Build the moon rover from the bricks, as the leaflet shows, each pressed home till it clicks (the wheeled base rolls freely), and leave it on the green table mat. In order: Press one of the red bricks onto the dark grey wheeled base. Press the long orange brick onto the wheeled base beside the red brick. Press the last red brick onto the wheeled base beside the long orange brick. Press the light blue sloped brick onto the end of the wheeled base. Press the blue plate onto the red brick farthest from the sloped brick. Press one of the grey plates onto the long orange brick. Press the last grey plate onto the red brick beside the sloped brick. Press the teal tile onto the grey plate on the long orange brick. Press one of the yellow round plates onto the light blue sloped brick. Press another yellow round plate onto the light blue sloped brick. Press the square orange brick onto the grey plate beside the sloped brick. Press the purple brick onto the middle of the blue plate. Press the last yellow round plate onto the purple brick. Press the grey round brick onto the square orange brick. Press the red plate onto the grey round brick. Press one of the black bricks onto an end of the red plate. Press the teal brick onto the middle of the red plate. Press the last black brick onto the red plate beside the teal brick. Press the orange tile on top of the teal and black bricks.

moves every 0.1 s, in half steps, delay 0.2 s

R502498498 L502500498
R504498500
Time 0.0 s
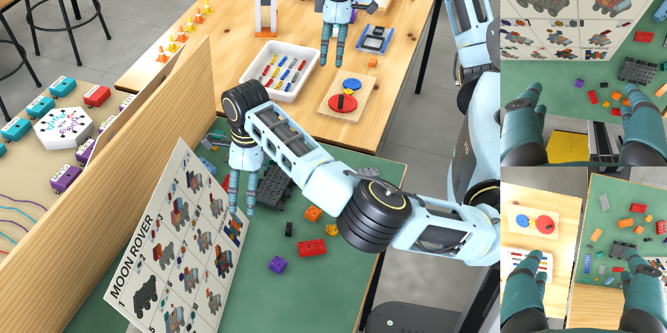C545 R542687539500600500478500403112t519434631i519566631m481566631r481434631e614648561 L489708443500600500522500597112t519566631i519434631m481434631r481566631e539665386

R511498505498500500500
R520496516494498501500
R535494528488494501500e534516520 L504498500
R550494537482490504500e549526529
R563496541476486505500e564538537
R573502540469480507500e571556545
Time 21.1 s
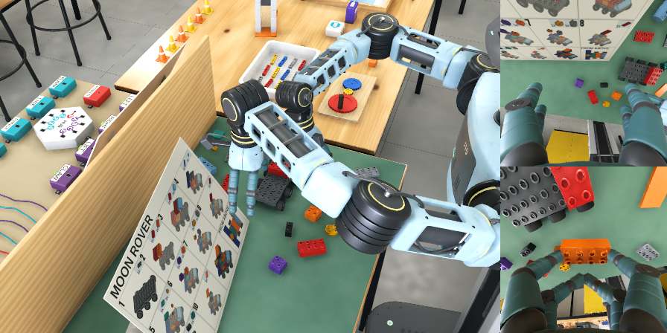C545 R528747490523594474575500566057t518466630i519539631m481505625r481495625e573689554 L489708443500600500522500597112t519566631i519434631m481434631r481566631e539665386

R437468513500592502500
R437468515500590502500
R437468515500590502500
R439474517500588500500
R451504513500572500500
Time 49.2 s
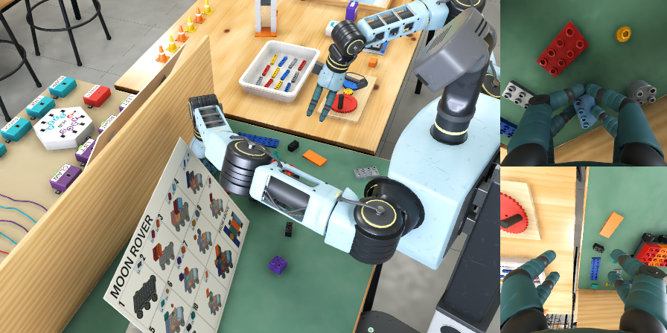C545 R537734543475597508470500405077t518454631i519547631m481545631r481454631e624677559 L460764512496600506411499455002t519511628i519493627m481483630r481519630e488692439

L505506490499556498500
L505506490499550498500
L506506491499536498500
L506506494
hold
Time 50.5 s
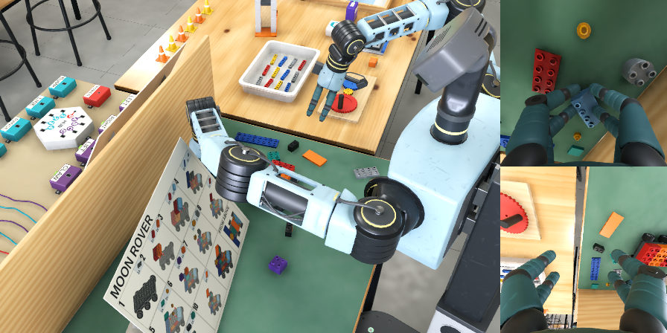C545 R537734543475597508470500405077t518454631i519547631m481545631r481454631e624677559 L460764510499600507400499500011t519515630i519488629m481483630r481521630e486692436

R392484534493500476500t500506500i500494500m500494500r500505500e360476478 L501494497t500513501i500484502m500489501r500508501
R398486529494500478500t500506500i500496500m500494500r500504500e367482471 L501472497t500512501i500485502m500488501r500510501
R421488520494500483500t500507500i500489499m500490499r500511499 L501444497i500490501r500509501
R457492510t500502500i500497500m500497500r500503500 L502406496
R483494503t500508500i500489499m500489499r500511499 L504378495m500498500r500502500
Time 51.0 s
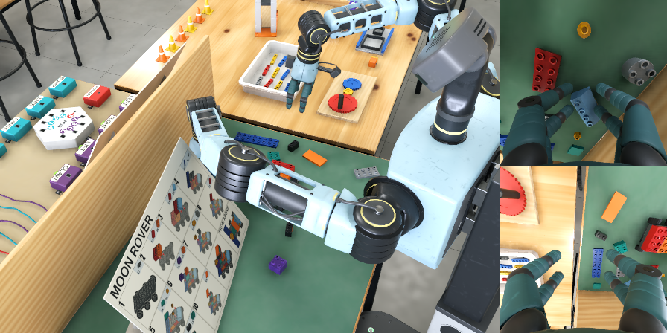C545 R519732549491600503470500405058t518463631i519538631m481537631r481462631e599672555 L460762510499600507400499500038t519528631i519473631m481473631r481527631e486690435

Rt500499501i500503501m500502501r500498501 L504360495t500501500
Rr500497500 L505356497e517436504
Rt500496500 L503356498
L503358493
Ri500501500r500499500 L517366473502500499500
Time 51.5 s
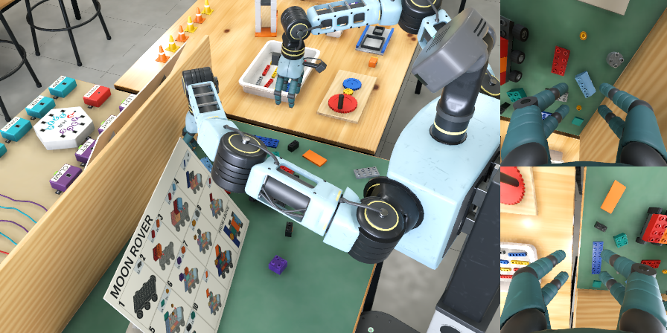C545 R515732550493600502470499405051t518466631i519533631m481533631r481467631e596672554 L460740510499600508400499500043t519530631i519471631m481470631r481530631e486680433

R501498497 L530384446504500500500
L548426414509500499500
L560468391511502498500
L569504376512502497500
L572520372512502497500
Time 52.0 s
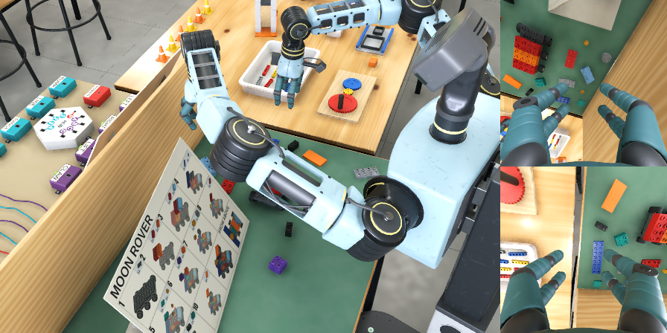C545 R515732550493600502470499405055t518464631i519536631m481535631r481464631e596672554 L465713502498599511400498500043t519530631i519471631m481470631r481530631e484666418

L574528372511502495500
L575530374510500496500
L575532377510500496500e512536359
L571530382510500496500e522542367
L560526402509502495500
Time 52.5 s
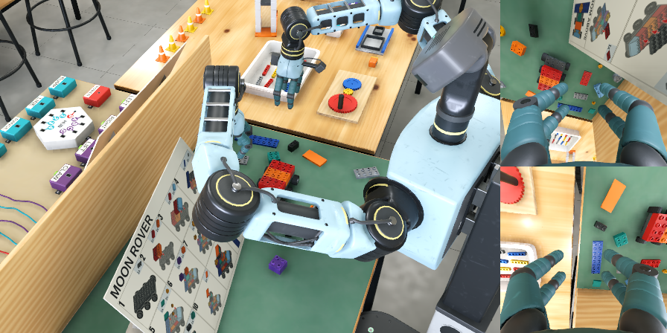C545 R515732550493600502470499405055t518464631i519536631m481535631r481464631e596672554 L478717478499598520400499501043t519530631i519471631m481470631r481530631e482668391

L547518427505502497500
L528512457
hold
hold
hold
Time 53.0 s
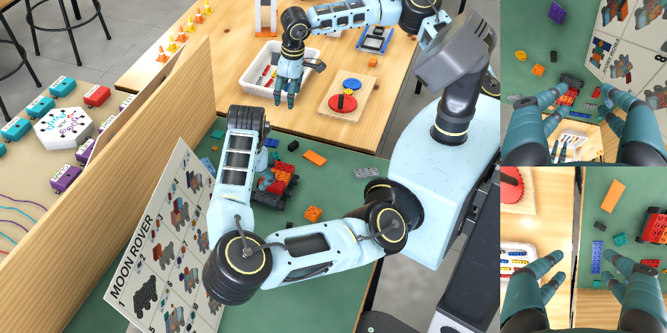C545 R515731550493600502470500405055t518464631i519536631m481535631r481464631e595673554 L489721459500596526400499501043t519530631i519471631m481470631r481530631e486676369

hold
hold
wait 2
R504500502 L503500501
hold
hold
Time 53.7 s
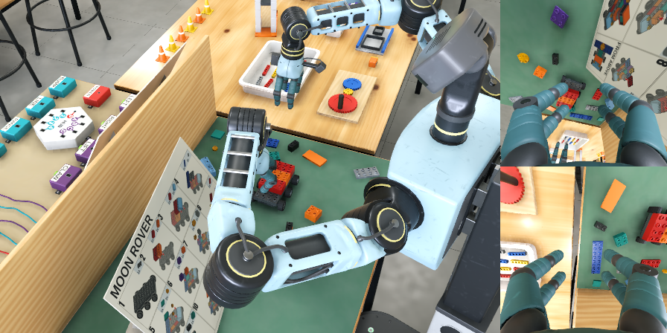C545 R515732550493600502470500405055t518464631i519536631m481535631r481464631e595672554 L489722459500597526400500501043t519530631i519471631m481470631r481530631e486676369

hold
R503498498
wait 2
B500503505
B498510518
B496520536
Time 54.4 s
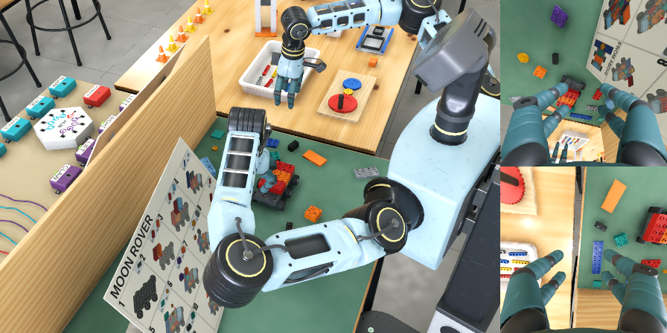C545 R515732550493600502470500405055t518464631i519536631m481535631r481464631e596672554 L489722459500597526400500501043t519530631i519471631m481470631r481530631e486676369

B495529552
B494535561
B494535561
B494531554
B496522541
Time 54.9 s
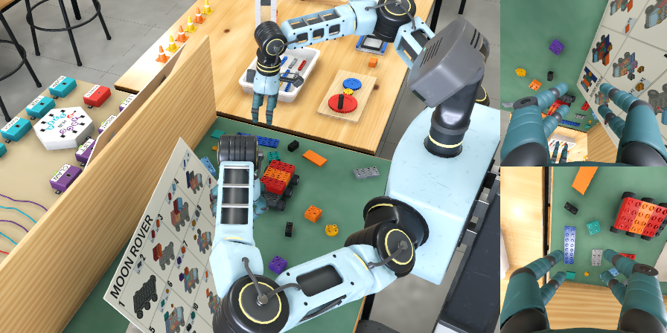C545 R495732528493600501483499401055t518464631i519536631m481535631r481464631e574672543 L482722435497597525401500487043t519530631i519471631m481470631r481530631e491677344

B498512522
hold
hold
hold
hold
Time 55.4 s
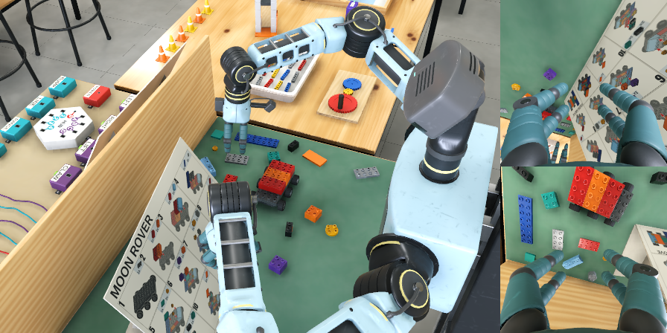C545 R481732507493600500495500400055t518464631i519536631m481535631r481464631e557673532 L479722412494597525403500476043t519530631i519471631m481470631r481530631e498676325

hold
hold
hold
hold
R489512505500516500500
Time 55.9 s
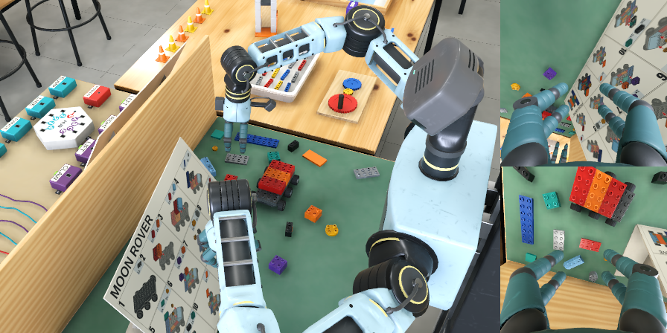C545 R480731506493600500495500400055t518464631i519536631m481535631r481464631e557672531 L479722412494597525403500475043t519530631i519471631m481470631r481530631e498676324

R475526508500532500500
R455544511500556500500
R443558517500572500500
R435566520500584500500
R435572520501586502500
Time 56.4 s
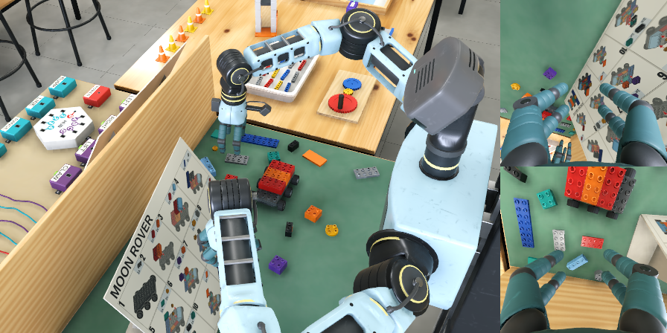C545 R476736508494600501475500403055t518464631i519536631m481535631r481464631e551675528 L479722412494597525403500476043t519530631i519471631m481470631r481530631e498676324

R438574517501584502500
R446576514502576501500
R463570509502554501500
R481558506503530503500
R494536502501512504500
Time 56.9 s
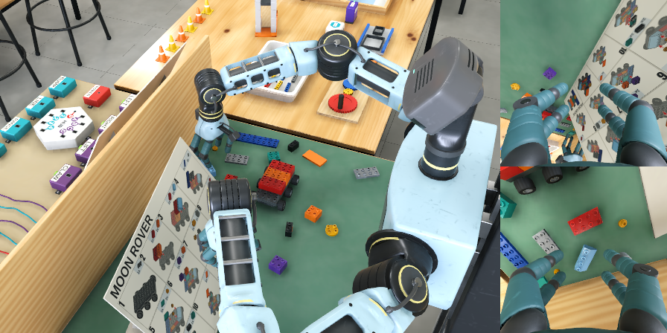C545 R462752512497600504425500434055t518464631i519536631m481535631r481464631e539685517 L479722412494597525403500475043t519530631i519471631m481470631r481530631e498676324

hold
R504504501
hold
hold
hold
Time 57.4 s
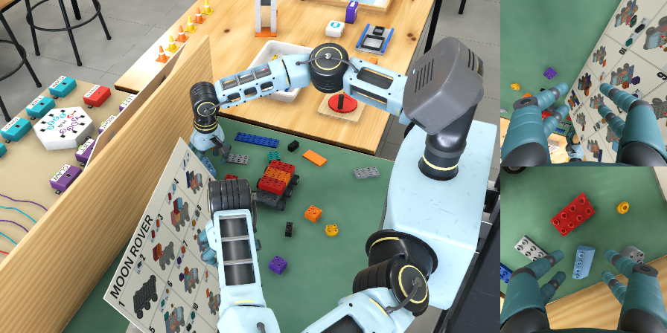C545 R460758513496600505420500441055t518464631i519536631m481535631r481464631e538687516 L479722412494597525403500476043t519530631i519471631m481470631r481530631e498676324

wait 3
R504510499
R504522499
R505528496
R506528498
R504524499
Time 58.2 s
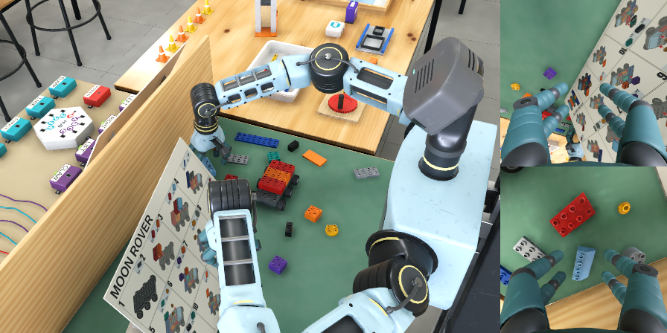C545 R460759512496600505420500440055t518464631i519536631m481535631r481464631e538688516 L479722412494597525403500476043t519530631i519471631m481470631r481530631e498676324

R502520499
R502512499
hold
hold
R504500501
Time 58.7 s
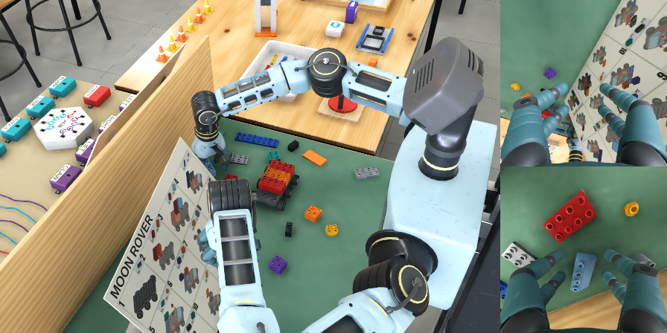C545 R460765512496600505420500440055t518464631i519536631m481535631r481464631e537690516 L479722412494597525403500476043t519530631i519471631m481470631r481530631e498676324

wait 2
Rt500512500i500488500m500488500r500512500
hold
Rt500512500i500488500m500488500r500512500
Rt500511500i500488500m500488500r500512500
Rt500503500i500494499m500494499r500505499
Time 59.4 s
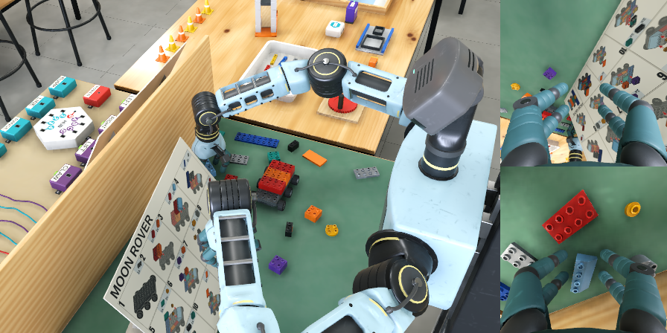C545 R461765512496600505420500440039t518473631i519528632m481528632r481472631e537690516 L479722412494597525403500476043t519530631i519471631m481470631r481530631e498676324

Rt500504500i500495500m500495500r500504500
Rt500502499i500496498m500495498r500504498
Rt500506498i500491497m500490497r500510497
Rt500508497i500486495m500485494r500515495
Rt500507497m500485494r500515495
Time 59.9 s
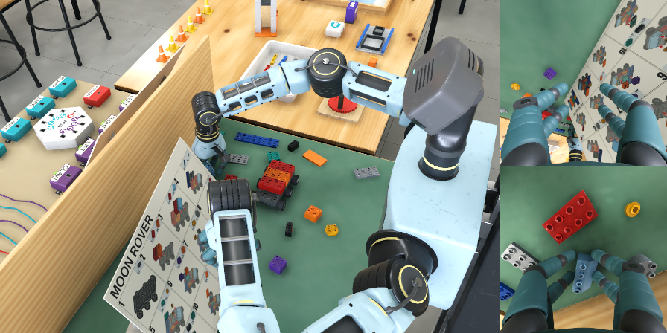C545 R461765512496600505420500440020t518482631i519518631m481520632r481479631e537690516 L479722412494597525403500476043t519530631i519471631m481470631r481530631e498676324

Rm500486495
Rt500502499
Ri500499500m500485495
Rm500484494
hold
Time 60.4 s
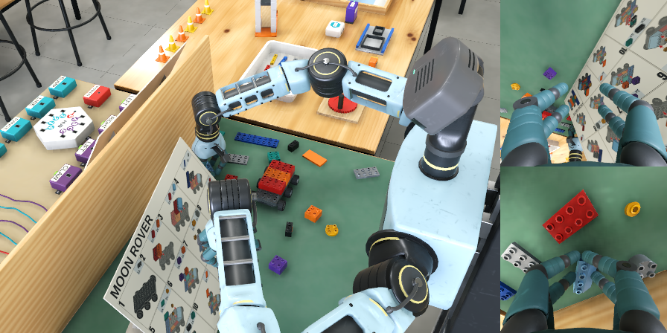C545 R461765512495600506420500440001t518488628i519505627m481518631r481482630e537690516 L479722412494597525403500476043t519530631i519471631m481470631r481530631e498676324

hold
R502500491t500498501i500504501m500489496r500509497
R501500481t500499501i500502501m500487496r500510497
R498500471t500501500i500501500m500486495r500512496
R498500467t500503499i500499500r500514496
R498500467i500499499m500486495
R498502467
R498504467r500514495
